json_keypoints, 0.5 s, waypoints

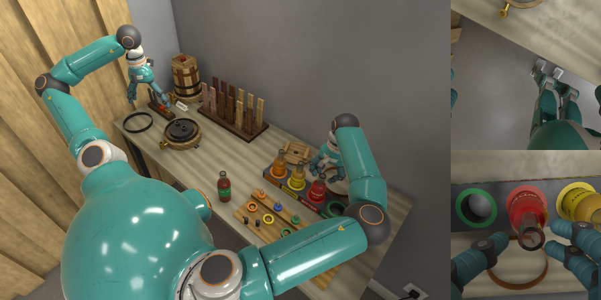R 575 -202 988, -1 2 -100, 1 100 2, 35, tips 0 -25 145, 12 30 147, -12 25 147. L 306 398 1172, 0 0 -100, 42 -91 0, 126, tips 0 75 145, 12 -74 147, -12 -74 147. Base. Camera -46 -370 1726, 47 51 -72, 70 -72 -5
{"right": {"points": [576.0, -204.8, 1107.9, 574.5, -229.6, 987.3, 574.8, -174.3, 988.6], "thumb": [0.0, -24.6, 145.4], "index": [11.5, 30.4, 147.0], "middle": [-11.5, 25.1, 146.8]}, "left": {"points": [306.1, 398.9, 1292.4, 336.8, 332.1, 1172.7, 275.3, 464.7, 1172.2], "thumb": [0.0, 75.1, 145.4], "index": [11.5, -74.0, 146.6], "middle": [-11.5, -74.0, 146.6]}, "base": [0.0, 0.0, 0.000]}

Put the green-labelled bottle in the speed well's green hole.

{"right": {"points": [514.2, -132.1, 1154.0, 514.3, -158.5, 1033.2, 514.6, -99.3, 1034.8], "thumb": [0.0, -28.3, 145.3], "index": [11.5, 27.1, 146.4], "middle": [-11.5, 27.4, 146.1]}, "left": {"points": [305.5, 398.9, 1292.2, 336.3, 332.1, 1172.5, 274.8, 464.7, 1171.9]}, "base": [0.7, 0.4, 0.000]}
